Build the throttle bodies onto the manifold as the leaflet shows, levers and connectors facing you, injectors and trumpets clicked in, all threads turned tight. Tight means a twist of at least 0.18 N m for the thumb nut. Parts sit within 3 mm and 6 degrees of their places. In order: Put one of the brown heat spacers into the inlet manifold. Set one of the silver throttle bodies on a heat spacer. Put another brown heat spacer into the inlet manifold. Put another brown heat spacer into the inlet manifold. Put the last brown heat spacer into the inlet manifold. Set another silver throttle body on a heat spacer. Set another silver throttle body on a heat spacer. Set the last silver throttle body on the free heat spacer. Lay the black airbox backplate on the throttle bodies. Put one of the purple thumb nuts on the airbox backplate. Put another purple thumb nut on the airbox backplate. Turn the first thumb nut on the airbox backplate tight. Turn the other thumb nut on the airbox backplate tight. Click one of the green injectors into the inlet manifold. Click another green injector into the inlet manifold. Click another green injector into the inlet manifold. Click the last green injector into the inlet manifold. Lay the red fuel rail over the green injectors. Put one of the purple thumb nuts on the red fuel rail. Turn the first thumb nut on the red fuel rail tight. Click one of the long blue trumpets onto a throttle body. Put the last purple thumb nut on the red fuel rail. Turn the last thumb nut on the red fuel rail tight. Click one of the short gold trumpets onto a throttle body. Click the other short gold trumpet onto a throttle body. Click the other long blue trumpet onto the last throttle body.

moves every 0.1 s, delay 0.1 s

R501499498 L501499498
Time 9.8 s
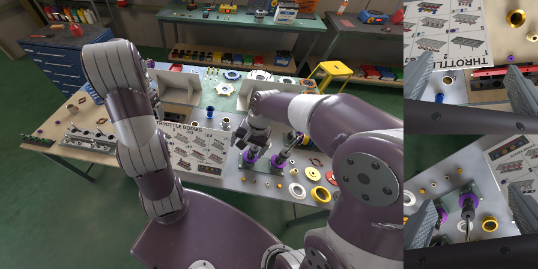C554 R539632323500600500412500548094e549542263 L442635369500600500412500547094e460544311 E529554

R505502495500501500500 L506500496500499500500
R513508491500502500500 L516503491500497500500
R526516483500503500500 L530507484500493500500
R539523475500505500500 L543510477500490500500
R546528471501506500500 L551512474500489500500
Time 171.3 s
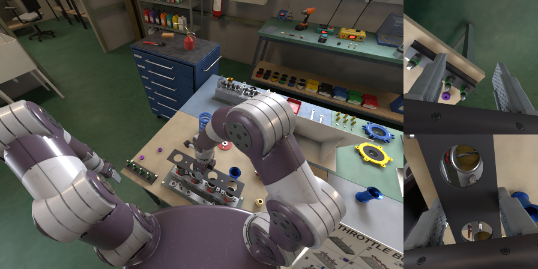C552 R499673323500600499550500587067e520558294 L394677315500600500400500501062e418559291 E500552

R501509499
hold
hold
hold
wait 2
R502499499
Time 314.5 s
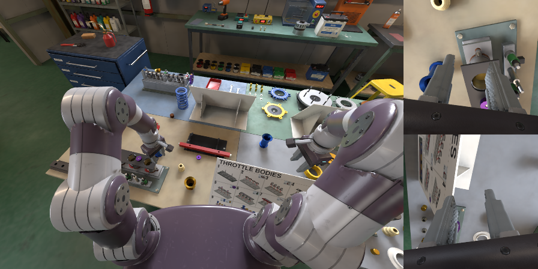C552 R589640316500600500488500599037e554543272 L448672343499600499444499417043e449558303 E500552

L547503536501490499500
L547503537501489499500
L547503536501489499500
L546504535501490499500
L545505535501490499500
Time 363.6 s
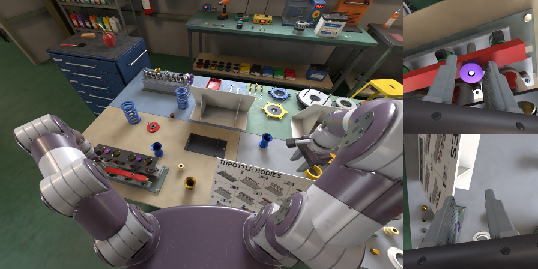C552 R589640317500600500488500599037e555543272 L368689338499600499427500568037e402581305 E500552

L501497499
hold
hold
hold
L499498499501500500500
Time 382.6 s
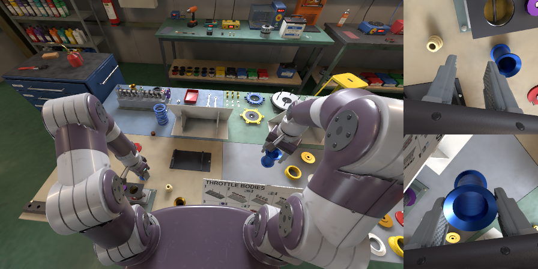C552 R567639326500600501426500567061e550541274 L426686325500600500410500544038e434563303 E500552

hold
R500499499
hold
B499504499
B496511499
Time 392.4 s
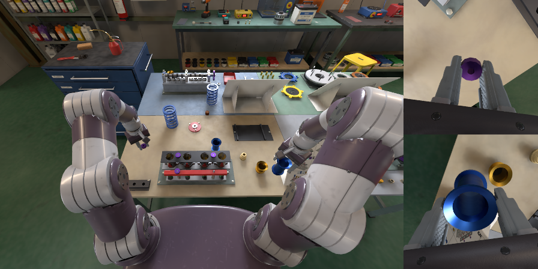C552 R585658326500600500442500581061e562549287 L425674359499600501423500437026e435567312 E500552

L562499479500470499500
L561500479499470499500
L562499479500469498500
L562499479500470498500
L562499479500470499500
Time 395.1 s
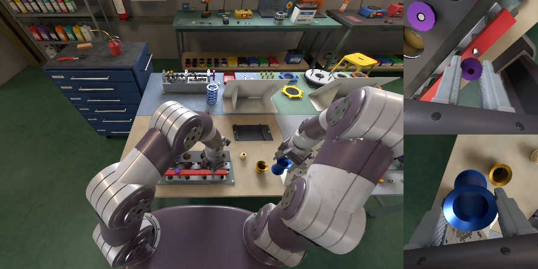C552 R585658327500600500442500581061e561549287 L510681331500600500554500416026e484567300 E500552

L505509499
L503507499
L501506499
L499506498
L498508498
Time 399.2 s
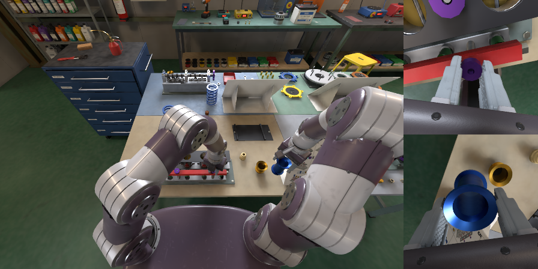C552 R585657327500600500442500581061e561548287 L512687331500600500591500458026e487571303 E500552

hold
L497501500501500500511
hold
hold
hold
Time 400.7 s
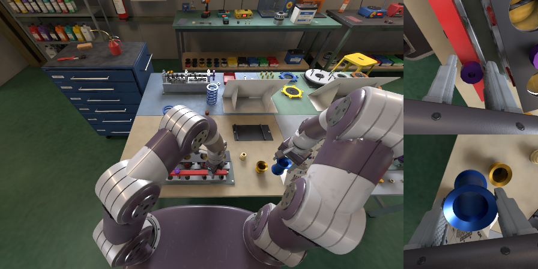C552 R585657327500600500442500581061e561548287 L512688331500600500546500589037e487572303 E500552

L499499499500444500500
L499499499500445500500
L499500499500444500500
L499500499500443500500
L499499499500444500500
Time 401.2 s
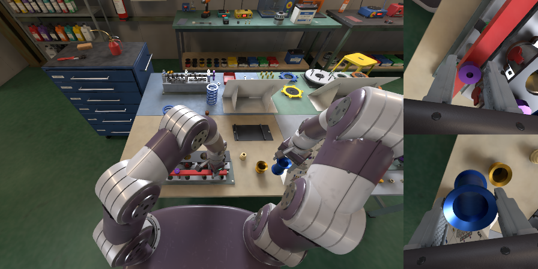C552 R585657327500600500442500581061e561548287 L512688331500600500447500585037e487572303 E500552

L499499499500444500500
L499499499500444500500
L499499499500444500500
L499499499501444500500
L499499499501444500500
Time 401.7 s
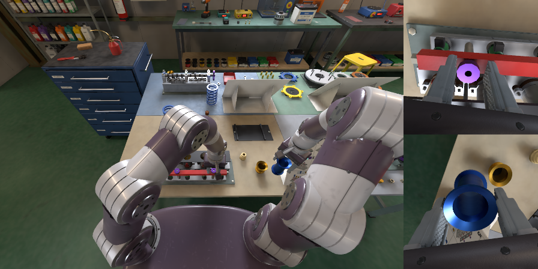C552 R585657327500600500442500581061e561548287 L512688331500600500400500499037e487572303 E500552

L499499499500444500500
L500499499500444499500
L500500499500444500500
L499500499500444500500
L499499499501444500500
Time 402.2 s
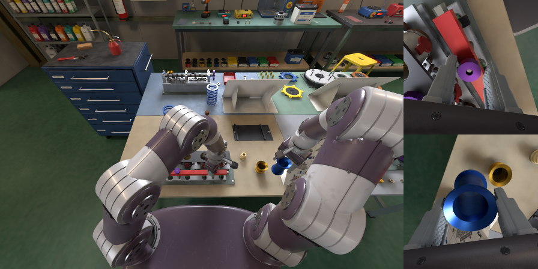C552 R585657327500600500442500581061e561548287 L512688331500600499450499414037e487572303 E500552

L499499499501444500500
L499499499501444500500
L499499499500444500500
L499499499500457500500
L499499500500478500500
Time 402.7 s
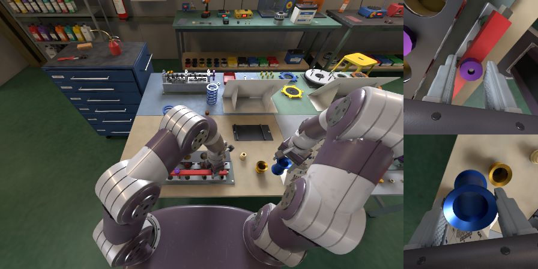C552 R585657327500600500442500581061e561549287 L512688331500600500546500411037e487572303 E500552

hold
hold
L499500499501501500463
hold
hold
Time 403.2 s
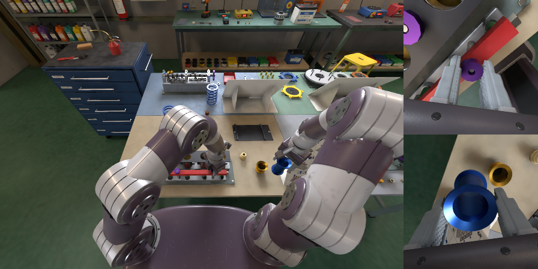C552 R585657327500600500442500581061e561549287 L512688331500600500556500417026e487572303 E500552

hold
hold
hold
L498500500500523500500
L498500500500546500500
L499500499500556500500
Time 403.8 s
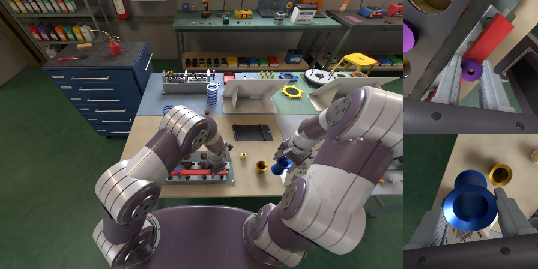C552 R585657327500600500442500581061e561549287 L512688331500600500537500407026e487572303 E500552

L499499499500556500500
L499499499500557500500
L499499498500557500500
L498499498499556500500
L498499498499556500500
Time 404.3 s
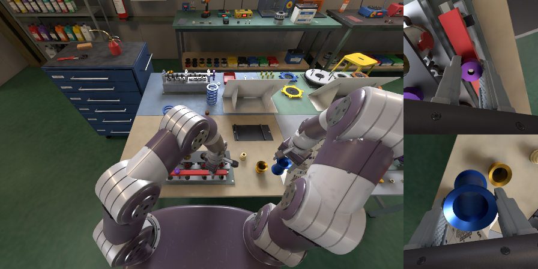C552 R585658326500600500442500581061e561548287 L512688331500600500431500427026e487572302 E500552

L498499497500556500500
L498499497500556501500
L497499497499556501500
L497499497499556501500
L497499497500556501500
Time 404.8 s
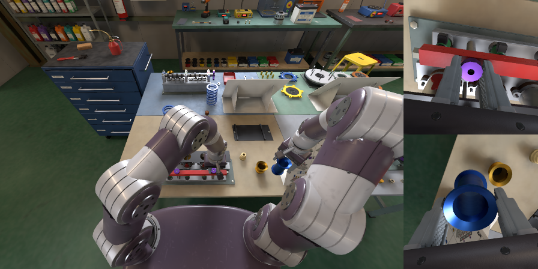C552 R585658326500600500442500581061e561548287 L512688331501600500401501511026e487572302 E500552

L496499497499556501500
L496499497499556501500
L495499497500556501500
L495499497500556501500
L495499497500556501500
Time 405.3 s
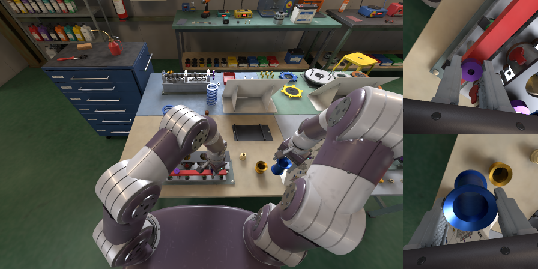C552 R584658326500600500442500581061e560548287 L512688331501600500458500591026e486572303 E500552

L495499498500556501500
L495499498500556501500
L495499499500556501500
L495499499501556501500
L495499500501556501500
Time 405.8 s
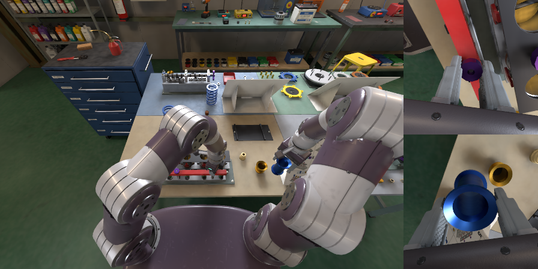C552 R584658327500600500442500581061e560548287 L512688331501600499556500583026e487572303 E500552

L495499500501557501500
L495499500501556501500
L496499500501555501500
L496499500500556501500
L496499501500552500500
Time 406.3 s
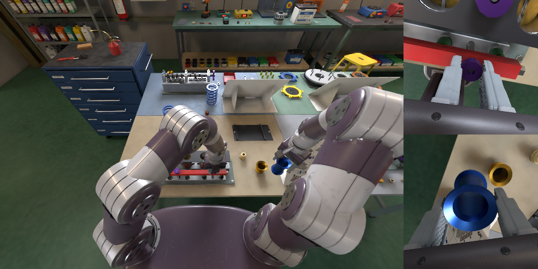C552 R585657327500600500442500581061e560548287 L512688331500600500600500495026e487572303 E500552

L497498501501533500500
L497498500501513500500
hold
hold
L497498500500499500511
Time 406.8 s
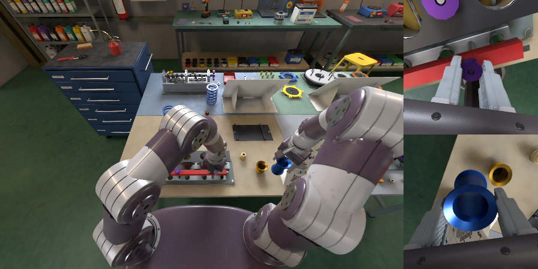C552 R585658327500600500442500581061e560548287 L512688330500600500590500455026e487572303 E500552

hold
hold
L499499500
L500500500500496500500
L500499499500477500500
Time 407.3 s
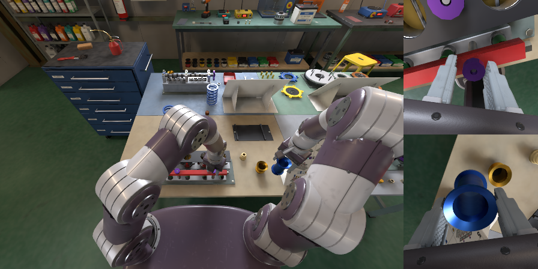C552 R585657327500600500442500581061e561548287 L512688331500600500590499456037e487572303 E500552

L499499499501456500500
L499499499501446500500
L499499499500444500500
L499499499500444500500
L499499499500444500500
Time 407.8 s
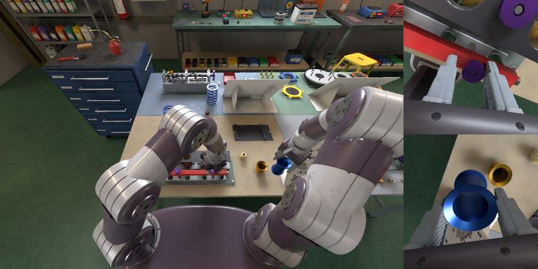C552 R585657327500600500442500581061e561548287 L512688331500600500593500537037e487572303 E500552

L500499499500444500500
L499499499500444500500
L499500499500444500500
L499500499500444500500
L499499499500444500500
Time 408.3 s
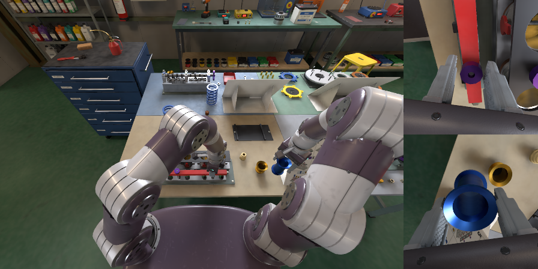C552 R585657327500600500442500581061e561549287 L512688331500600500516500599037e487572303 E500552

L499499499500444500500
L499499499500444500500
L499499499500444500500
L499499499500444500500
L499499499500444500500
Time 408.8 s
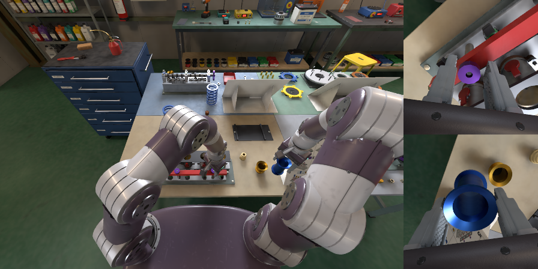C552 R585657327500600500442500581061e561548287 L512688331500600500424500565037e487572303 E500552

L499499499500444500500
L500499499501443500500
L500499499501444500500
L499499499500444500500
L499499499500444499500
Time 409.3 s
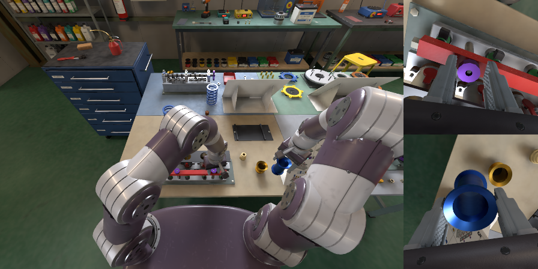C552 R585657327500600500442500581061e561548287 L512688331500600500405500469037e487572303 E500552

L499500500501444499500
L499500499501444500500
L499499499500444500500
L499499499500444500500
L499499499500444500500
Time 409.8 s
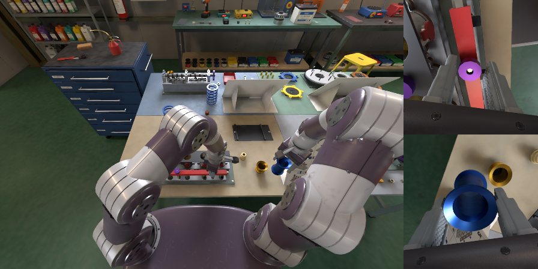C552 R585657327500600500442500581061e561549287 L512688331500600500478500402037e487572303 E500552

L499499499500444500500
L499499499501448500463
L499500499501467500500
L499500499500487500500
hold
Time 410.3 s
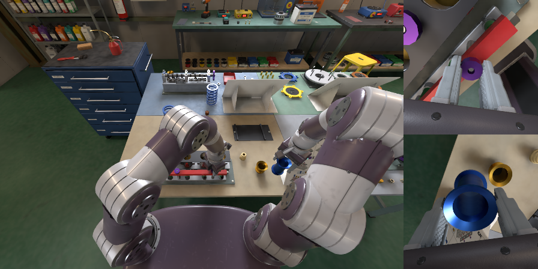C552 R585657327500600500442500581061e561548287 L512688331500600500556500417026e487572303 E500552

hold
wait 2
L499500500501523500500
L499500500500546500500
L499500500500556500500
L499500499500557500500
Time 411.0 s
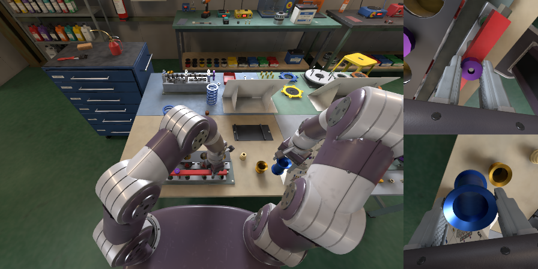C552 R585657327500600500442500581061e561549287 L512688331500600500528500404026e487572303 E500552

L500500499500557500500
L499500498500556500500
L499500498499556500500
L499500497499556500500
L499500497499556500500
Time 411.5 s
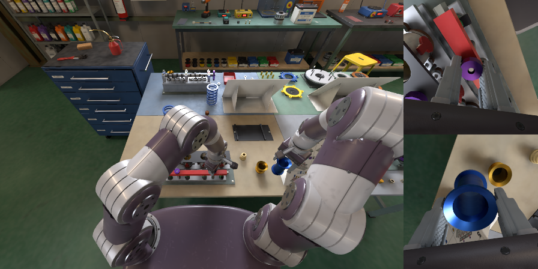C552 R585658326500600500442500581061e561548287 L512688331500600500431500427026e487572303 E500552

L498500496499556500500
L498500496499556500500
L497500496499556500500
L497500496499556501500
L496500496499556501500
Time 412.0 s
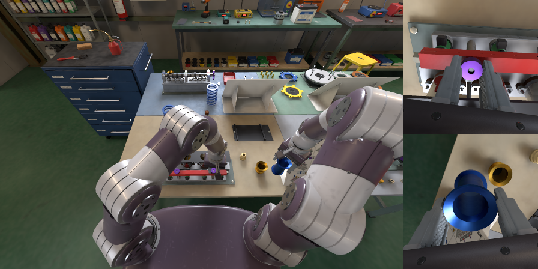C552 R585658326500600500442500581061e561548287 L512688331501600501402500521026e487572302 E500552

L496500496499556501500
L495500496500556501500
L495500496500557501500
L494500497500556501500
L494500498500556501500
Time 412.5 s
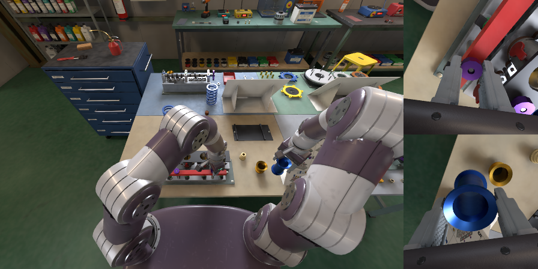C552 R584658326500600500442500581061e560548287 L513688331501600500478500598026e487572303 E500552

L494500498500556502500
L494500499500556502500
L494500499500556501500
L494500500500556501500
L494500500500556501500
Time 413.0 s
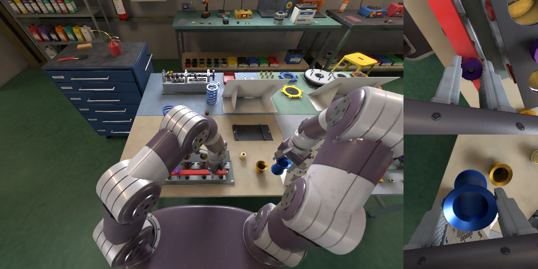C552 R584657327500600500442500581061e560548287 L512688331501600500564500577026e487572303 E500552

L495500501501556501500
L495499501501556501500
L496499501501556501500
L496499501500552501500
L497499501500533500500
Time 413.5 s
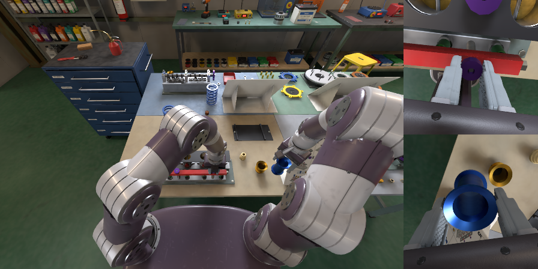C552 R585657327500600500442500581061e560548287 L512688331501600500599499484026e487572303 E500552

L497499501501513500500
hold
hold
L498499501500499500511
hold
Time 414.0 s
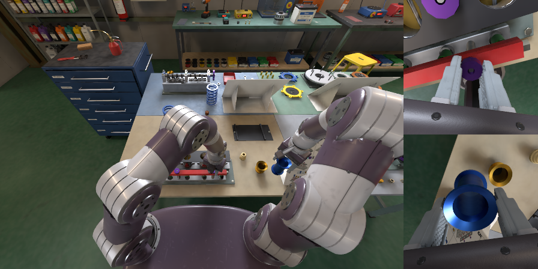C552 R585657327500600500442500581061e561548287 L512688331501600500589499455026e487572303 E500552

hold
hold
L499499499501496501500
L499499499501477500500
L499499499500456500500
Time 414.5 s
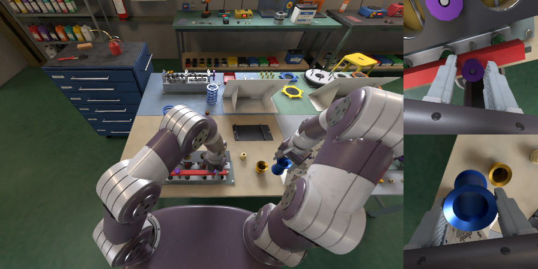C552 R585657327500600500442500581061e561549287 L512688331500600500591500458037e487572303 E500552

L499499499500446500500
L499500499500444500500
L499500499500444500500
L499499499500444500500
L499499499501444500500
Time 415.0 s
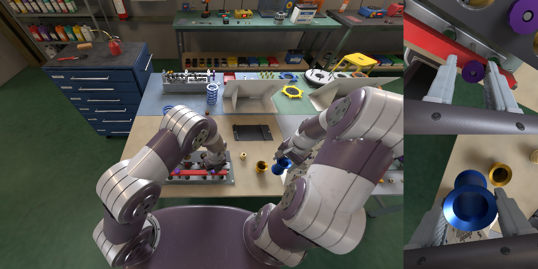C552 R585657327500600500442500581061e561548287 L512688331500600500589500547037e487572303 E500552

L499499499501444500500
L499499499500444500500
L500499499500444500500
L499499499500444500500
L499499499500444500500
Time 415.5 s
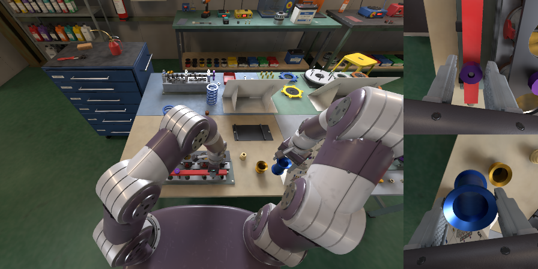C552 R585657327500600500442500581061e561549287 L512688331500600500506500600037e487572303 E500552

L499499499500444500500
L499500499500444500500
L499500499500444500500
L499499499500444500500
L499499499501444499500
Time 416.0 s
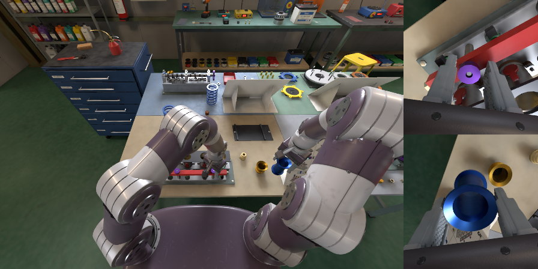C552 R585657327500600500442500581061e561548287 L512688331500600500412500548037e487572303 E500552

L499499499501444499500
L499499499500444500500
L500499500500444500500
L500499499500444500500
L499499499500444500500
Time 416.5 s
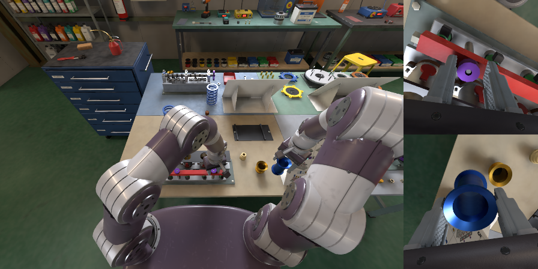C552 R585657327500600500442500581061e561549287 L512688331500600500409500459037e487572303 E500552

L499499499501444500500
L499499499501444500500
L499499499500444499500
L499500499500444499500
L499500499500444500500
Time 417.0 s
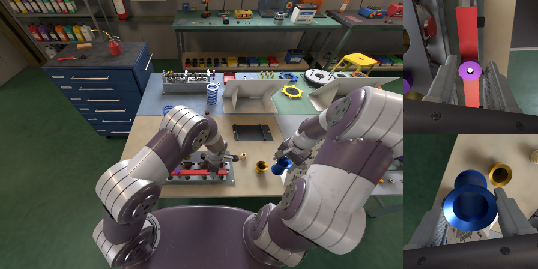C552 R585657327500600500442500581061e561549287 L512688331500600500488500401037e487572303 E500552

L499499499500448500463
L499499499501466500500
L499500499
hold
hold
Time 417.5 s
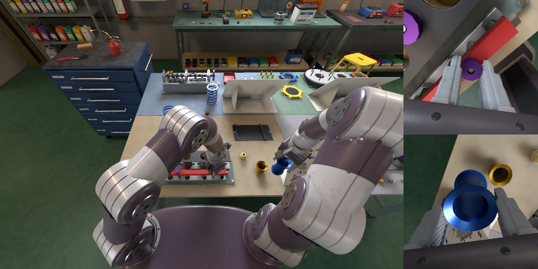C552 R585657327500600500442500581061e561548287 L512688331500600500556500417026e487572303 E500552

hold
hold
L499500500500523500500
L499500500500546500500
L499500500500555500500
L499500499500556500500
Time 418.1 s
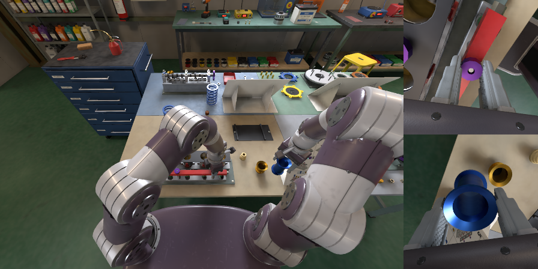C552 R585657327500600500442500581061e561549287 L512688331500600500517500401026e487572303 E500552

L499500499500557500500
L499500498500557500500
L499500498500556500500
L499500497500556500500
L498500497500556500500
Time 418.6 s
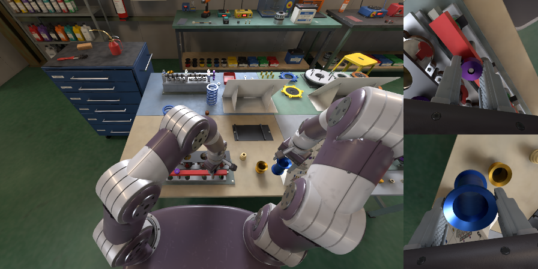C552 R585658326500600500442500581061e561548287 L512688331500600500424500435026e487572303 E500552

L498500496500556500500
L498500496500556501500
L497500496499556501500
L497500496499557501500
L496500496499556501500
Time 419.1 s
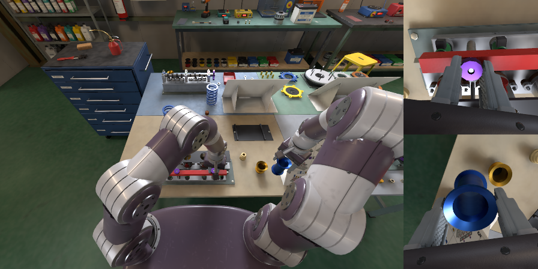C552 R585658326500600500442500581061e561548287 L512688331501600501405501531026e487572302 E500552

L496500496499556501500
L495500496500556501500
L495500497500556501500
L494500497500556502500
L494500498500557502500
